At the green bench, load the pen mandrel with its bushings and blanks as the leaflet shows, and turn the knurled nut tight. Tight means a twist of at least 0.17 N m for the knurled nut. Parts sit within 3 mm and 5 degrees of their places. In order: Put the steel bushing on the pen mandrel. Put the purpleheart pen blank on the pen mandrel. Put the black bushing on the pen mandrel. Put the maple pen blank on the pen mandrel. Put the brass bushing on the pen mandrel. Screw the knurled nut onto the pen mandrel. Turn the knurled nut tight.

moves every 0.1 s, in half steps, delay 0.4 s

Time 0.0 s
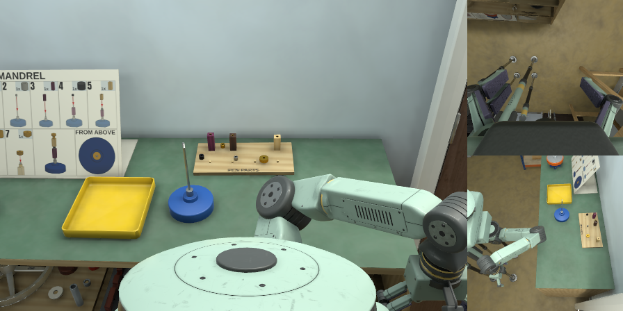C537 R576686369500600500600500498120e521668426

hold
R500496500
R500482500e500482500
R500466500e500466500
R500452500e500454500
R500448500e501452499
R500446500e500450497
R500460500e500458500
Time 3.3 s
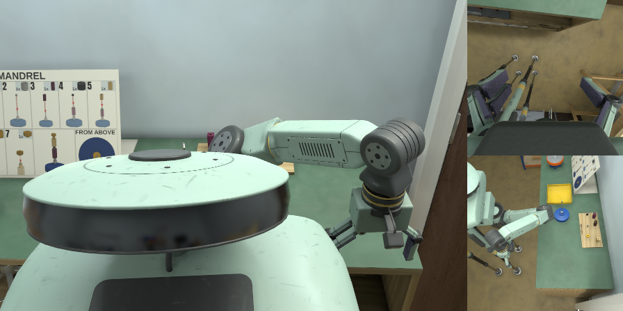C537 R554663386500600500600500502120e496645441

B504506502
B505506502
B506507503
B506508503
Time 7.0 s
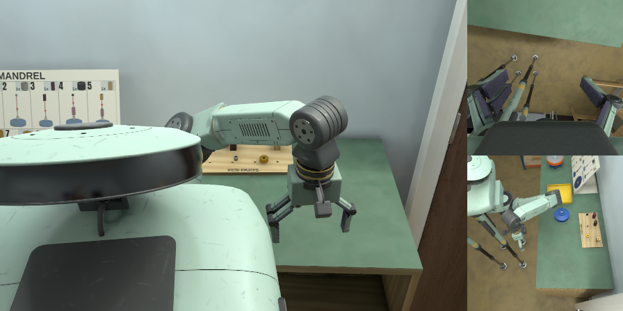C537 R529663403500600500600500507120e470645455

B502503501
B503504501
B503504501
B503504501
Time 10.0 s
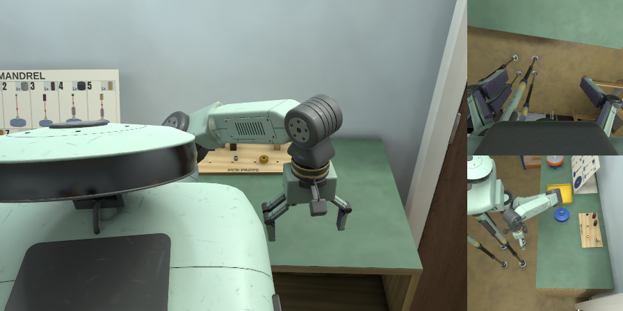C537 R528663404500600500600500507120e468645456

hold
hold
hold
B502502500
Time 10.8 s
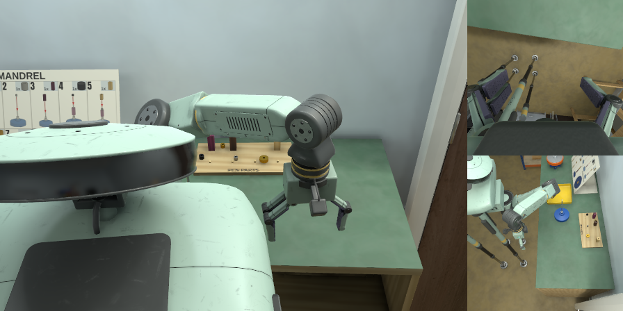C537 R528663404500600500600500507120e459634452

B531536500
B533538500
B533538500
B530535500
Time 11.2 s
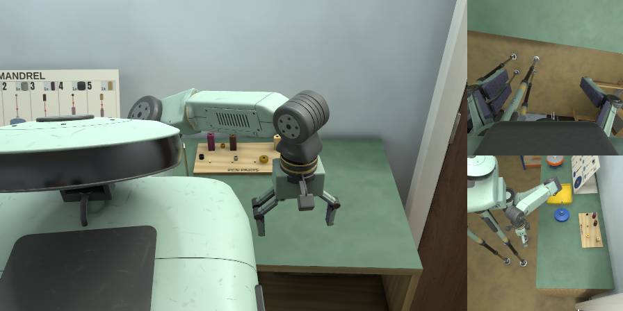C537 R522663408500600500600500507120e452634457

B526531500
B521524501
B514516500
B506506500
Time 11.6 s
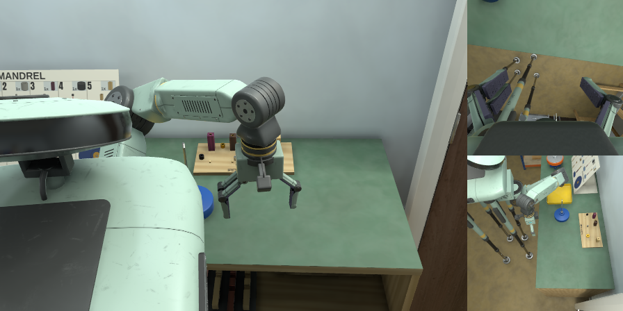C537 R503663422500600500600500507120e432635472

hold
hold
hold
hold
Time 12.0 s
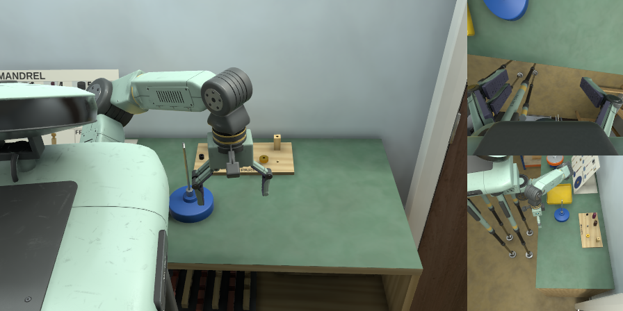C537 R493663430500600500600500507120e424635478

hold
R503508538504514501460
R501516578508526500460
R501524600510534498460e459528514
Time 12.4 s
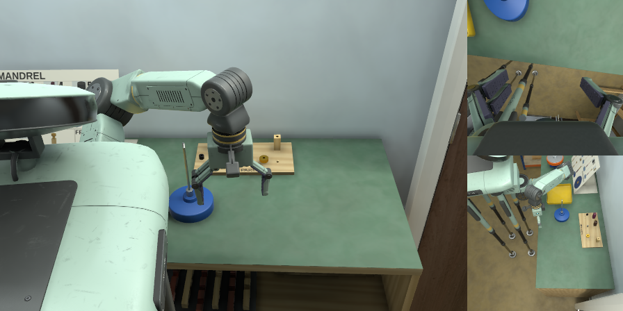C537 R493663429500600500600500507120e424635478

R503524605513536498500e443506502
R503522607514536497500e443504499
R502522609514536497500e446508499
R502522609513536495460e450512500
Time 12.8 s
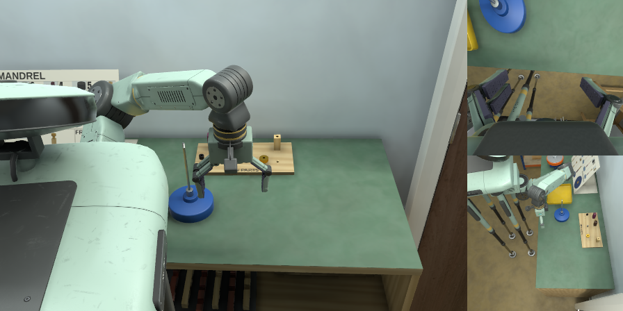C537 R494665437500600503600500498120e423639480

R502522612513538495460e455522504
R500522610511538494460e455514498
R502524609513536493460e458518498
R500522608513536493460
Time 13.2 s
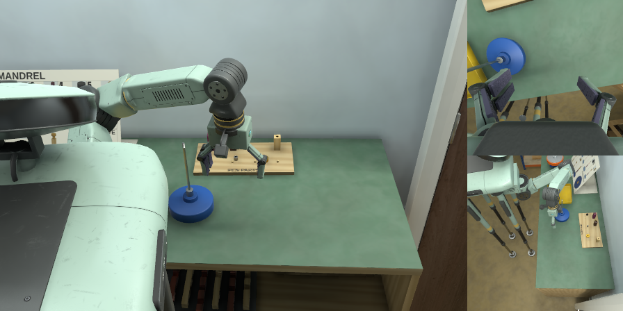C537 R494670459503599510596500472109e412641480

R502522609511538491460
R503524610511538491461
R502522603511534491500
R500518591508528491500
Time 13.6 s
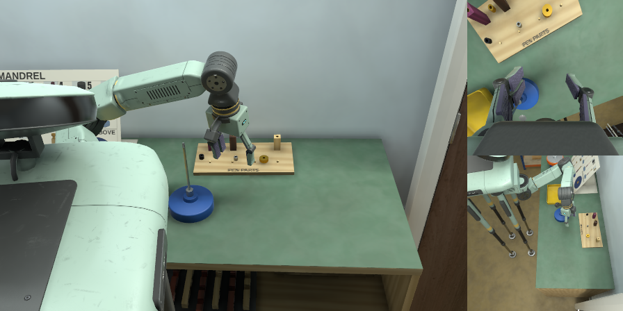C537 R494675482510598516585500447073e403645481

R500514566505520494500
R501508540
R502502513503504497500
R501498501
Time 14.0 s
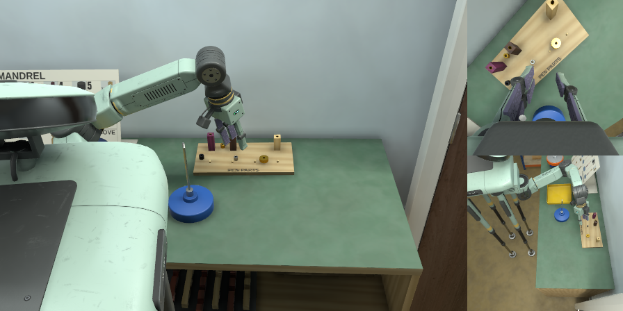C537 R494680505520596518567500426036e399654483

hold
hold
R500500500
R500510500
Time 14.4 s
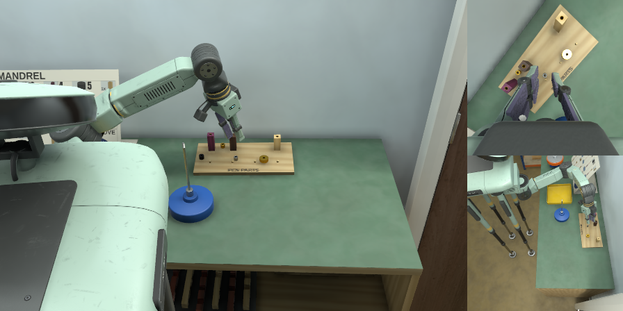C537 R494682514525595518560500420025e398658483

R499530501
R497546500
R499552499
R500550500
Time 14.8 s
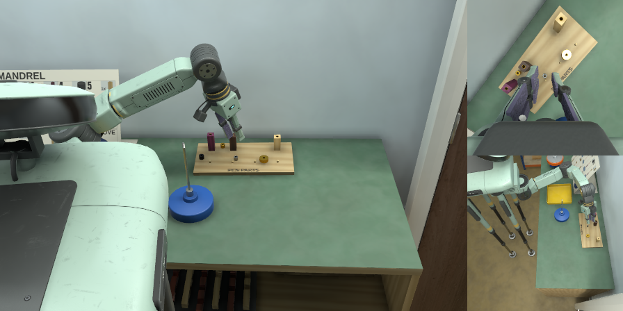C537 R494682514525595519560500420025e398658483

R500550500
R500542500
R500530500
R500514500
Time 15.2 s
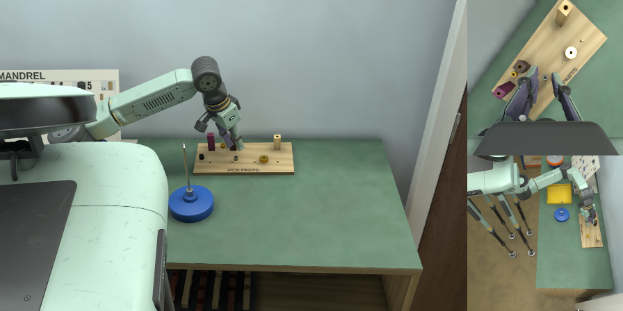C537 R494691514525595519560500420025e396662484

R500506500
R500504500
hold
R500500500500500503476
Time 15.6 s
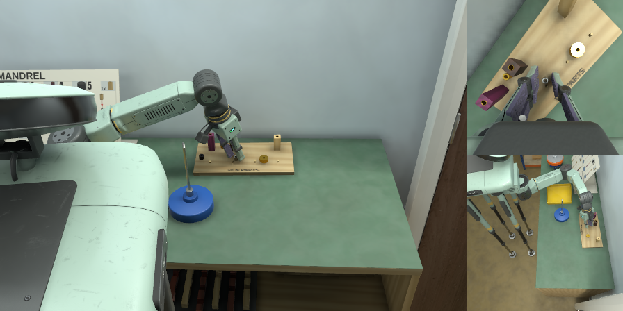C537 R494699514525595518560500420025e394667484

hold
R500500500500500500500
hold
hold
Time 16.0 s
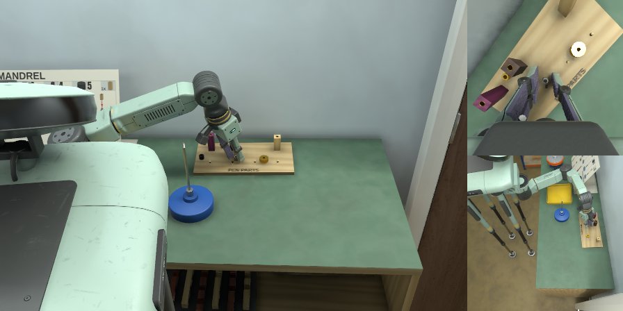C537 R494699514525595519560500420024e394667484

hold
hold
hold
R500482500
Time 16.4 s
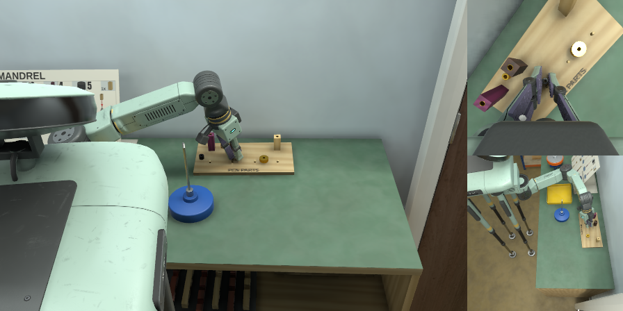C537 R494699514524595519560500420012e394667484

R498460496
R490438485500498500500e498472496
R481426471e493470493
R470422456500498500500
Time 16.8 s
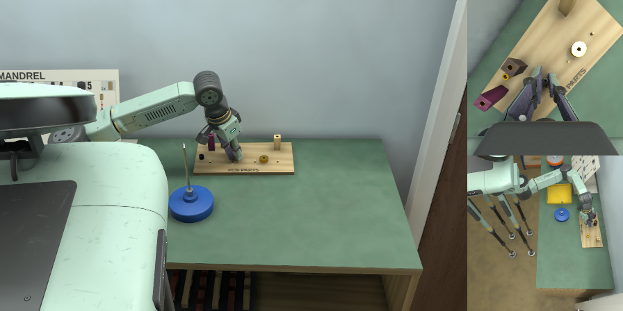C537 R494699514524595519560500420011e394667484

R464424442
R457430435499498501500
R454434432499496501500
R454436429e456438462
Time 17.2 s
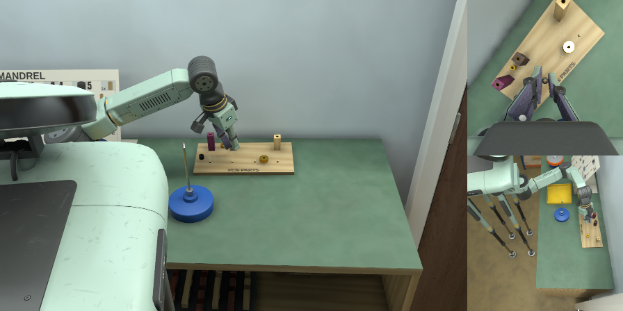C537 R491686510525595519561500421011e394662483

R454436426499498501500e455434457
R454436426497496500500
R453438428
R453440431499498501500
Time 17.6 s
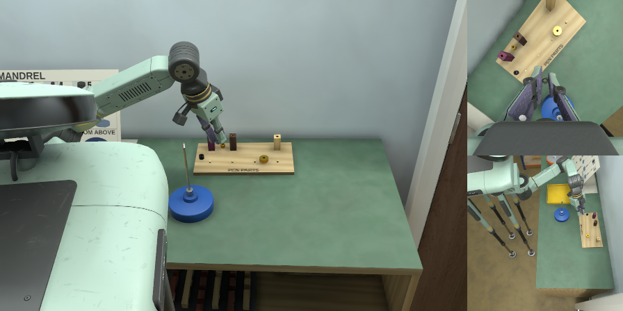C537 R481669494524595520563501422011e385650476

R454440432499498501500
R464452444
R473466458
R487482476499498501500
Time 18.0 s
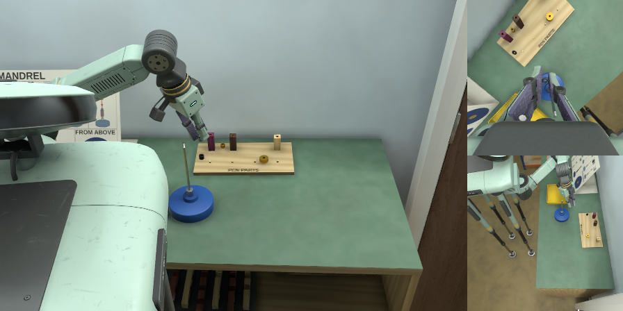C537 R473657480524595520564500423011e379643471

R494492492
hold
hold
R499512501497500497500
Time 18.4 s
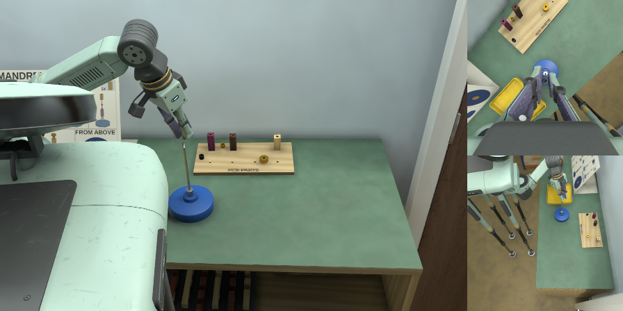C537 R466648469524595521565500424011e375638466

R499522501496500496500
R499522501496500496500
R499516501496500496500
R499514501496500496500
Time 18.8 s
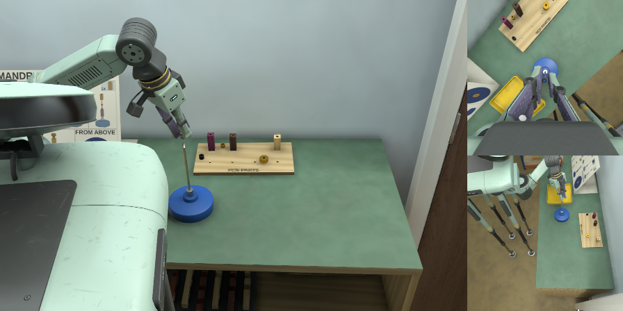C537 R465648469523595520566500425011e375637465

R499516501496500496500
R500514503
R500510503
R499506501504500504500
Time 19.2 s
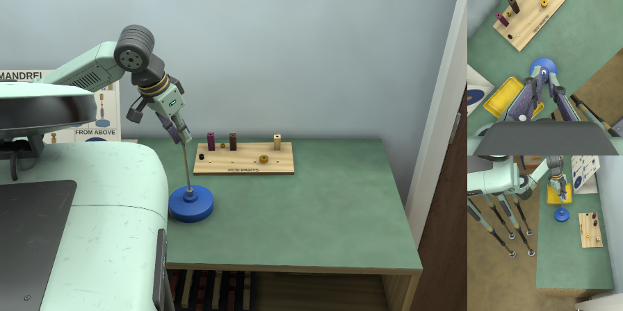C537 R465652469526595517566496425011e373641466

R500506500507500507500
hold
hold
R500502500
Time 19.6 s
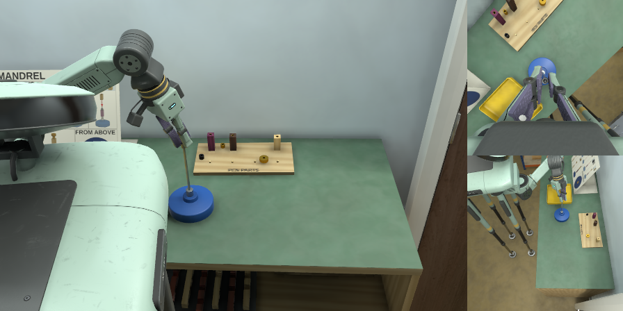C537 R465654469527595516565494425011e372644467

hold
R500508500503500500500
R500540500507500496500
R499576499513500493500
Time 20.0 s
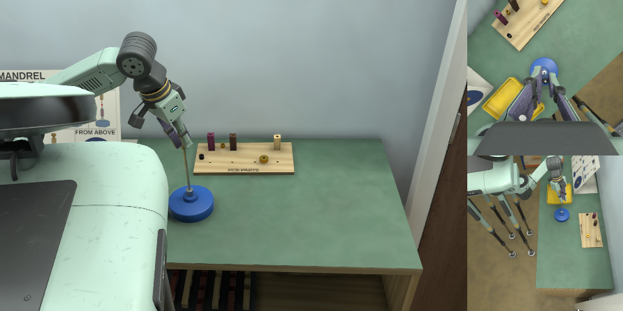C537 R465655469525595518566497425011e373643466

R499594499514500488500
R499598499514500485500
R497596500510500487500
R499588499505500491500
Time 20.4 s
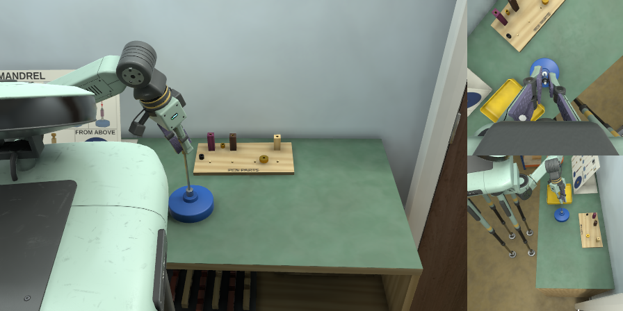C537 R465661469526594522566499425011e371645467

R499560499
R499528499501500499513
hold
hold
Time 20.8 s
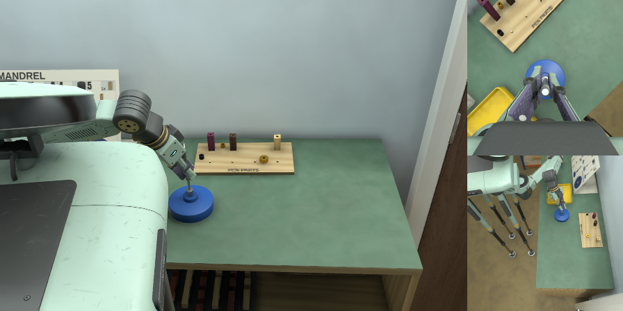C537 R465681469534589530566500425011e363660465

hold
hold
hold
hold
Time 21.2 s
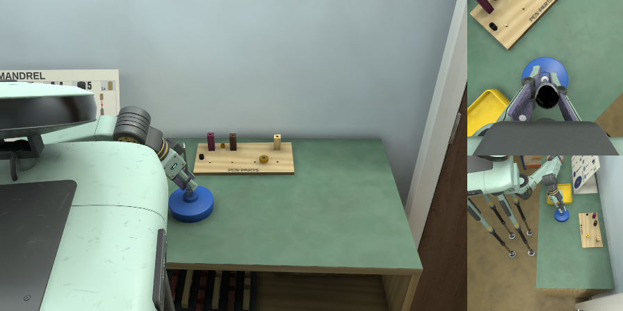C537 R465687469536588531566500425019e360667464

hold
R475478482500496500500
R451458473499490501500
R444450504499480501500
R453460552497472503507
R474476588496468504500
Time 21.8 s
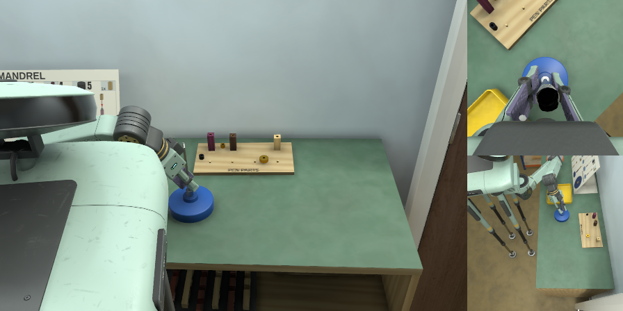C537 R465687469536588531566500425024e360667464

R489488602496466504500
R500496608497466503500
R510500606499466501500
R520504607499466501500
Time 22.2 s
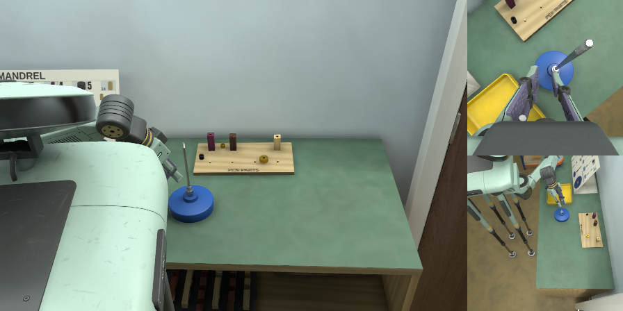C537 R455678470531589534575500434024e355663458

R533508605497466503500
R544512596497466503500
R554516592499466501500
R566518584500466500500
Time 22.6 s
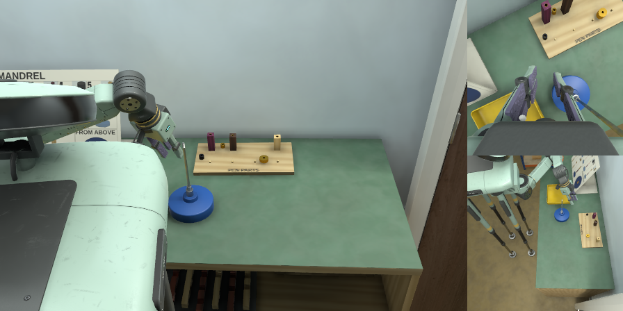C537 R454677492520591537589499454031e359657461

R570520574500468500500
R563518559500476500500
R546514541500484500500
R526506522501492499500
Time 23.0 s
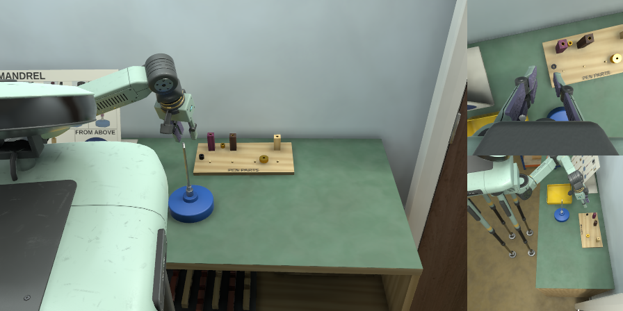C537 R462679513509592537597500477031e373650470

hold
hold
hold
hold
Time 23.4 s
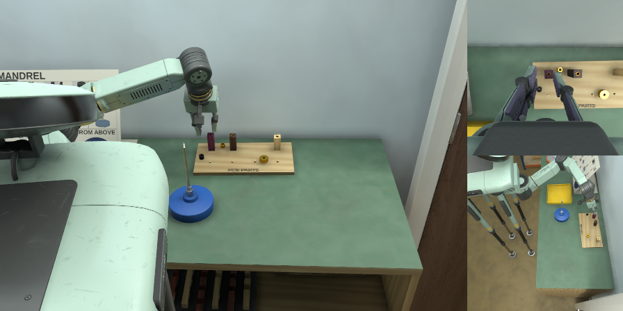C537 R475683526501593537600501495031e390647478

hold
hold
R503500500
hold
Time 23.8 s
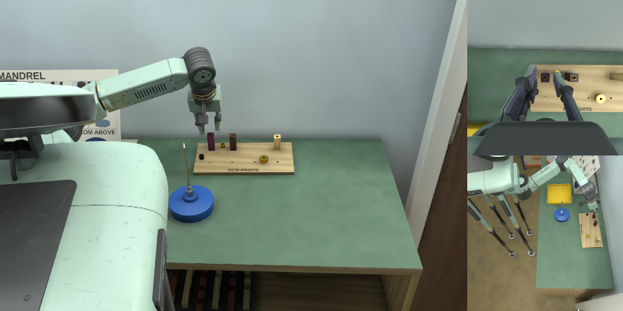C537 R476683527502593537600500496031e391647478

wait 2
R497518500
R497538500
R499548501
R500544500
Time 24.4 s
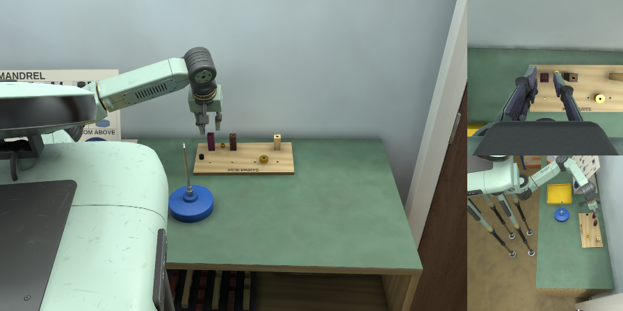C537 R476683527502593537600500496031e391647478

R500536500
R500522500
R500512500500498500500
hold
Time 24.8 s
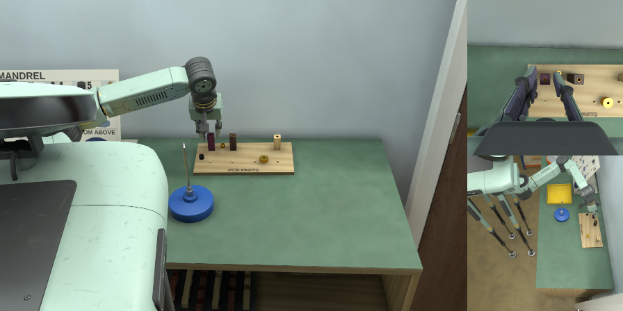C537 R476692527502593537600500496031e390651479

hold
R500498500500500500469
hold
R500500500
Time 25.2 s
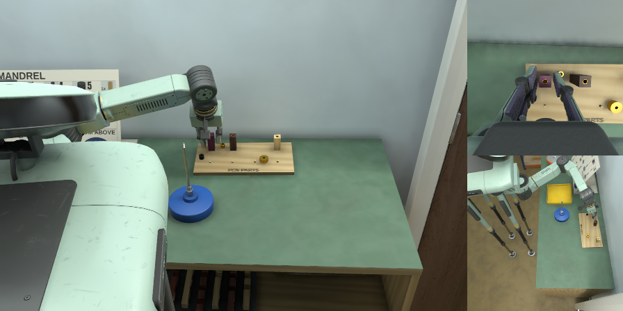C537 R476695527501593538600500497031e389652479

hold
hold
hold
hold
